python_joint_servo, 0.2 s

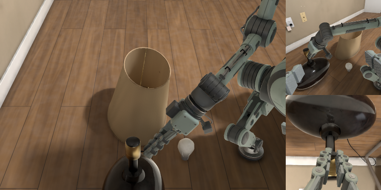R joints 11 0 -12 80 -28 -66 69, 626 -234 276, 51 -37 -77, 73 66 17, 10. L joints 11 25 -11 98 96 -83 114, 480 53 493, -3 -95 -32, -99 -1 11, 116. Torso joints 58. Camera 1136 229 976, -57 -56 -60, -70 71 1
right.servo_j([0.201, 0.002, -0.207, 1.399, -0.493, -1.150, 1.206])
right.gripper.move(0.010)
left.servo_j([0.196, 0.430, -0.195, 1.719, 1.667, -1.450, 1.989])
left.gripper.move(0.116)
torso.move(0.058)

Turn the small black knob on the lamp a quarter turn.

right.servo_j([0.281, -0.026, -0.239, 1.298, -0.554, -1.272, 1.163])
right.gripper.move(0.000)
left.servo_j([0.196, 0.430, -0.195, 1.718, 1.667, -1.450, 1.989])
